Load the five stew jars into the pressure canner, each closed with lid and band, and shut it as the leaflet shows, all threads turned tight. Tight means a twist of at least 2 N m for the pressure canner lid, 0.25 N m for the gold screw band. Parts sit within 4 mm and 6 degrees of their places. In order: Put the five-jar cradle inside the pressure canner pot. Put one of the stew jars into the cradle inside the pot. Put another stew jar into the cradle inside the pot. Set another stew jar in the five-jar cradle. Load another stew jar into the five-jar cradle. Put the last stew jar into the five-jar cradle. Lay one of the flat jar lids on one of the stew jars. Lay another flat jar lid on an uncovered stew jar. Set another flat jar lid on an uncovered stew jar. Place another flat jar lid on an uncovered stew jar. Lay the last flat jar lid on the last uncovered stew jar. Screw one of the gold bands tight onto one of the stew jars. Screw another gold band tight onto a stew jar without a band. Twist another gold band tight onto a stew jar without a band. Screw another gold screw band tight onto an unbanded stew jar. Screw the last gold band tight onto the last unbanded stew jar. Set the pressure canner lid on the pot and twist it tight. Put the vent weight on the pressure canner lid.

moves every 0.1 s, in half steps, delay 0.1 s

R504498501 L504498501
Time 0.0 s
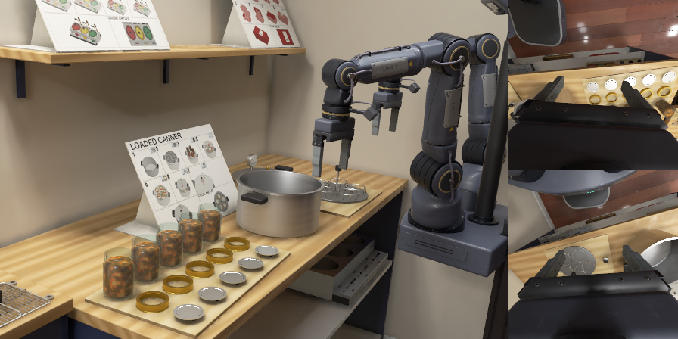C515 R610582701500600500436500423110e685511721 L552587584500600500436500423110e622513615

B500503501
B501512504
R501500498 B502524509
B503537513
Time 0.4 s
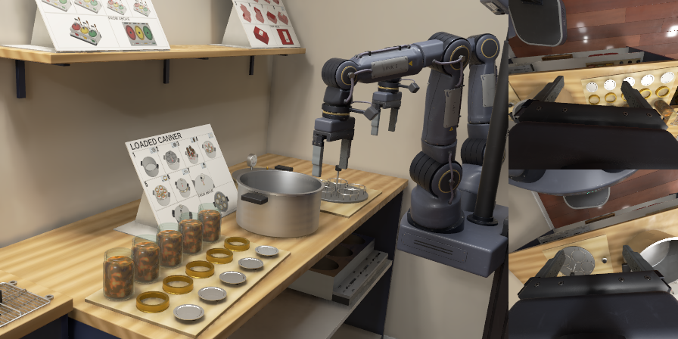C515 R607581698500600500437500422110e681511717 L550586580500600500437500422110e620513611

B504547517
B505556520
B505561522
B505565523
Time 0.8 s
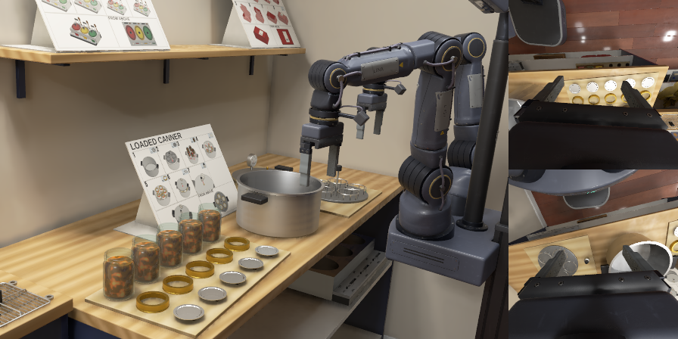C515 R589582677500600500442500419110e662511701 L539587556500600500442500419110e607513591

B505566523
B505566523
B505563523
B504555520
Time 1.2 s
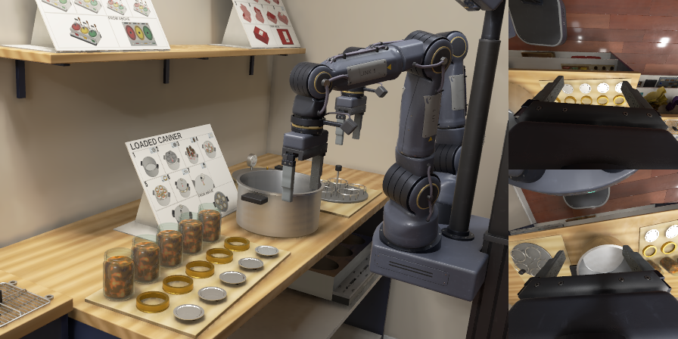C515 R569582650500600500447501415110e641511680 L527587526501600500447501415110e593513567

B504548517
B503537513
B502525509
B501514505
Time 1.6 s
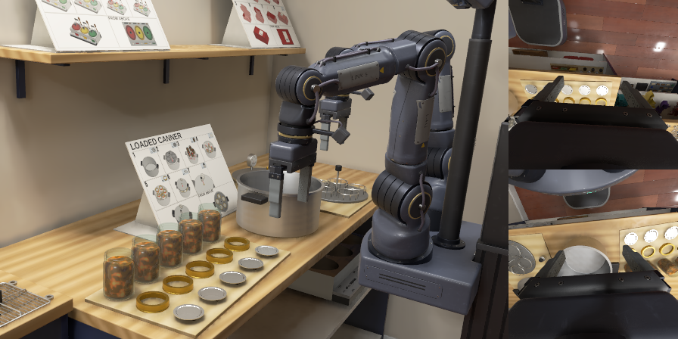C515 R558582634500600500451500413110e629511667 L522587508500600500451501413110e586513552

hold
hold
L502498501
hold
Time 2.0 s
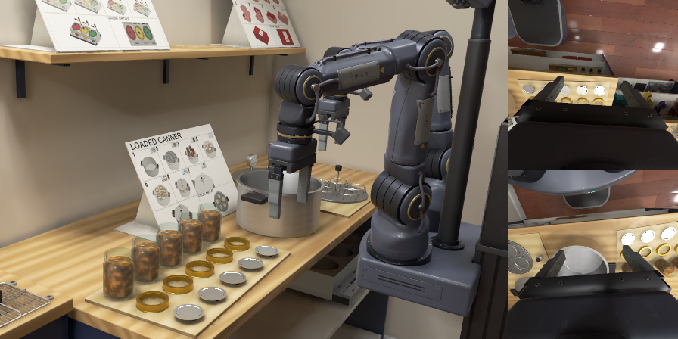C515 R558582634500600500451500413110e628511666 L522586508500600500451500413110e586513551

hold
hold
hold
R507504517500502500460
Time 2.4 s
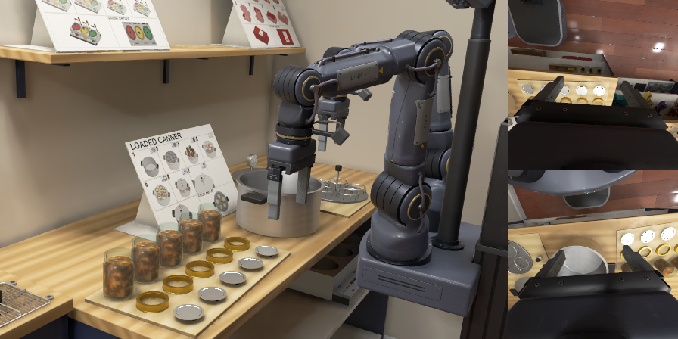C515 R558582633500600500451500413110e628511666 L522587507500600500451500413110e585513550

R512510535500504500460
R517518564500508500460
R522524587500510500500
R525528597500512500460
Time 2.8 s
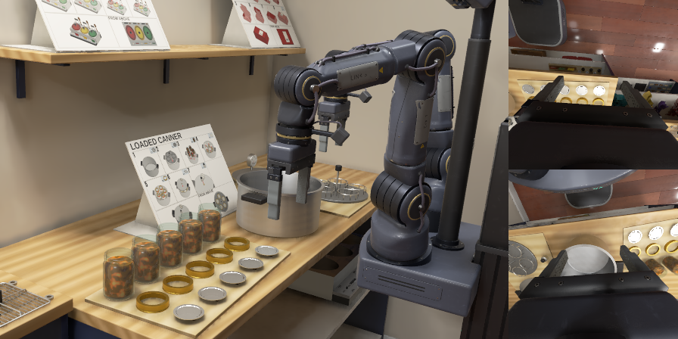C515 R561585645500600500447500415086e633511671 L522587507500600500451500413110e585513550

R526530601500514500466
R527532605500514500500
R527530605500512500500
R527530605502512501500
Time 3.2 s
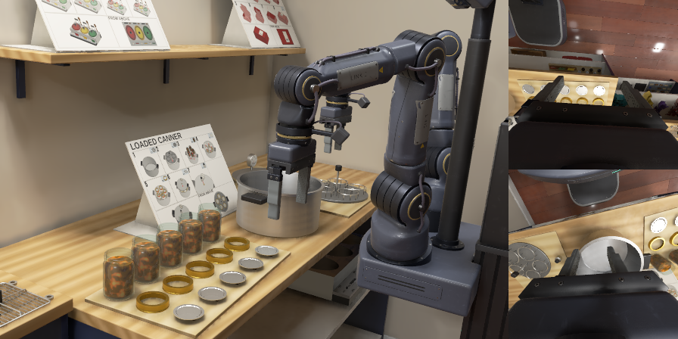C515 R566592667500600500439500421052e640512678 L522587507500600500451500413110e585513550

R527530604502514501500
R527532605500514500500
R527532605500514500500
R527532605502514501500
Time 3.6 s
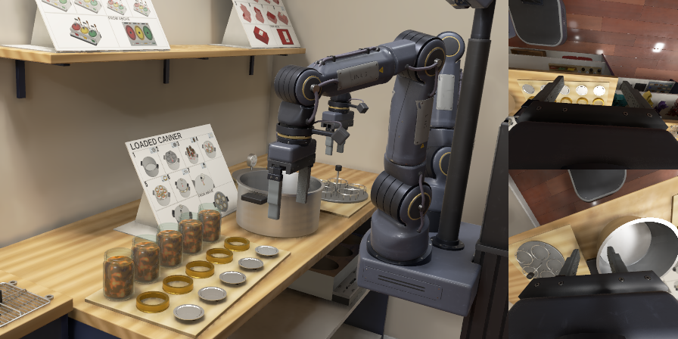C515 R571599688500600499432500427052e644513682 L522587507500600500451500413110e585513550

R527530604502512501500
R525530603500512500500
R525530605500514500500
R525530603502514501500
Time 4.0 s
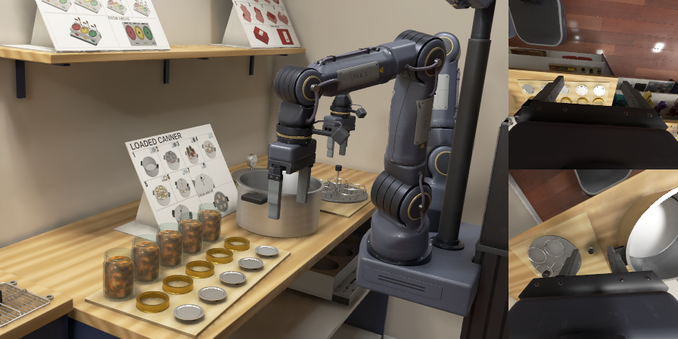C515 R576606710500600499425500434052e641514685 L522587507500600500451500413110e585513550

R525530603502512501500
R527532604502512501500
R526530601500514500500e451512520
R527530605500514500500
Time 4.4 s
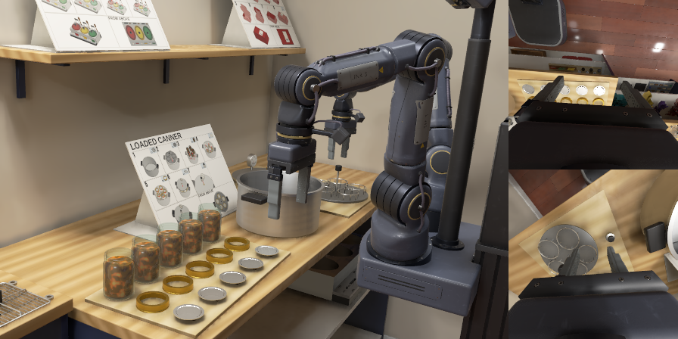C515 R581612732500600499419500441052e633516689 L522587508500600500451500413110e585513550

R524530600502512501500
R525528592502512501500
R522524581502510501500
R515516557502506501500
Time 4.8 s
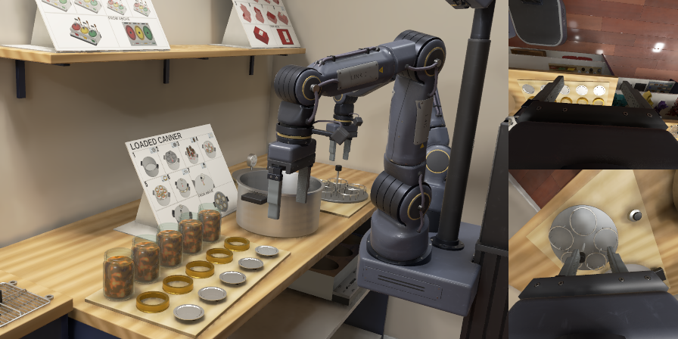C515 R585618752500600499414500448052e624521696 L522586508500600500451500413110e585513550

R510510539502506501500
R509506524
R508504515
R502502507
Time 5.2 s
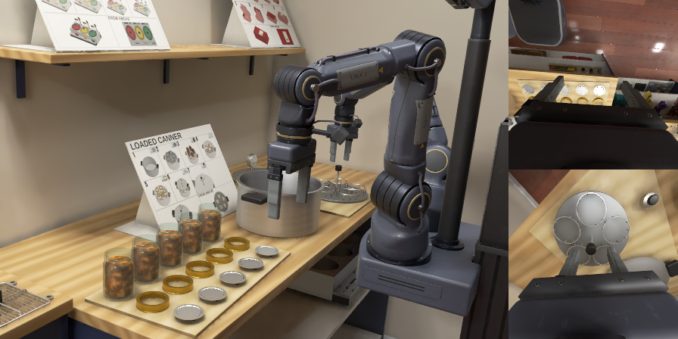C515 R587620758500600500413500451052e622523700 L522587508500600500451500413110e585513550

R501500503
hold
hold
hold
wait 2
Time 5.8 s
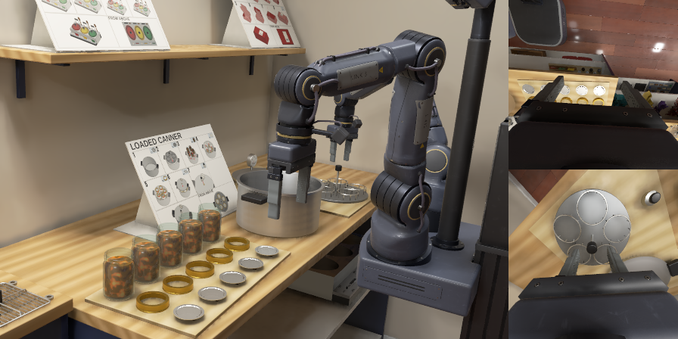C515 R587620759500600500413500451052e621523700 L522587508500600500451500413110e585513550

R503498499
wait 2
R505514504
R506530506
R504538506
R502538501
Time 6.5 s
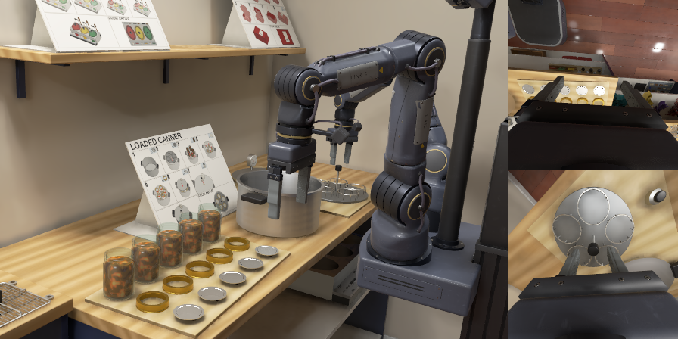C515 R587625760500600500413500451052e619525702 L522587508500600500451500413110e585513550

R501528498
R501518498
R503508499
hold
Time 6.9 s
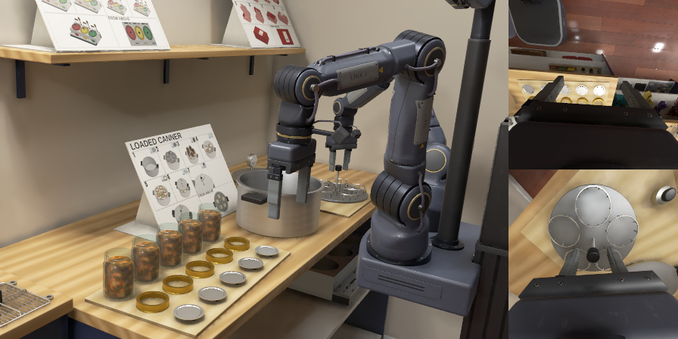C515 R587630759500600500413500451052e618526703 L522587508500600500451500413110e585513550

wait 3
R502498501500500500460
hold
hold
R503500499
hold
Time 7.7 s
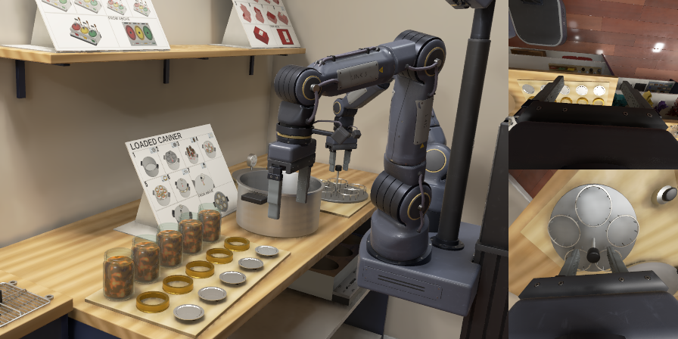C515 R587630760500600500413500451041e618526703 L522587508500600500451500413110e585513550

hold
hold
hold
R503492499
R503478499
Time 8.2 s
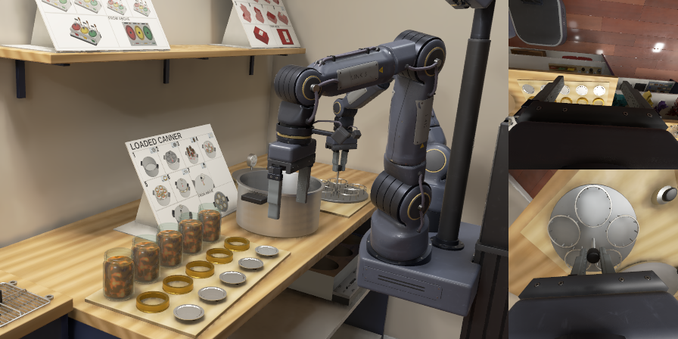C515 R587630760500600500413500451023e618526703 L522587508500600500451500413110e585513550

R501456498
R499432497
R490414486499492502500
R480404470499482502500
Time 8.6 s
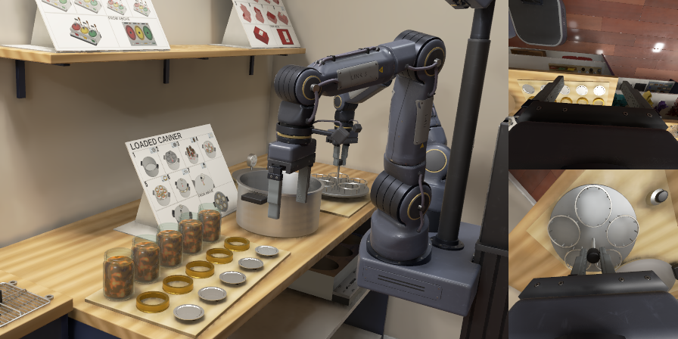C515 R587620759500600500413500450023e623522699 L522586508500600500451500413110e585513550

R469412452500472500500
R462426441500466500500
R458440434500464500500
R457444431499462502500
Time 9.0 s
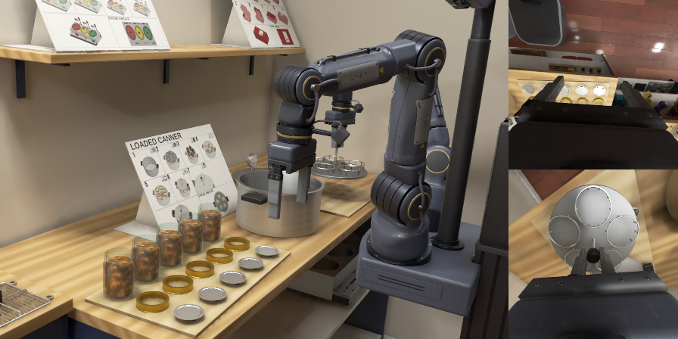C515 R579602747500600500428500431023e629518693 L522587508500600500451500413110e585513550

R454450428499462502500
R449458423500462500500
R446470415500464500500
R443480410499466502500
